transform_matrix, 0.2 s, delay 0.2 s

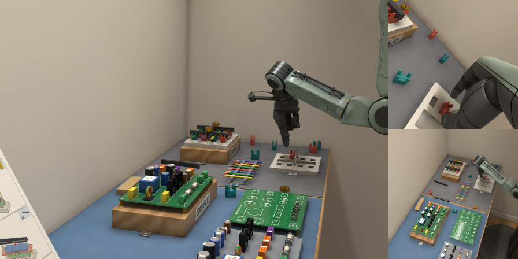R 366 -223 930, -18 -4 -98, 7 -100 2, 20, tips 19 29 148, 20 83 150, 8 53 82, -14 48 75. Base. Camera 153 1483 1320, 29 -93 -21, -95 -30 2
matrix: 0.981 0.070 -0.182 0.366 0.065 -0.997 -0.036 -0.223 -0.184 0.024 -0.983 0.930; gripper: 0.020; thumb: 0.019 0.029 0.148; index: 0.020 0.083 0.150; middle: 0.008 0.053 0.082; ring: -0.014 0.048 0.075
base: 0.000 0.000 0.000

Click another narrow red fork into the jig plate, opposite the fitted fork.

matrix: 0.967 0.210 -0.145 0.426 0.205 -0.977 -0.051 -0.171 -0.153 0.019 -0.988 0.931; thumb: 0.019 0.028 0.148; middle: 0.008 0.052 0.086; ring: -0.014 0.048 0.079
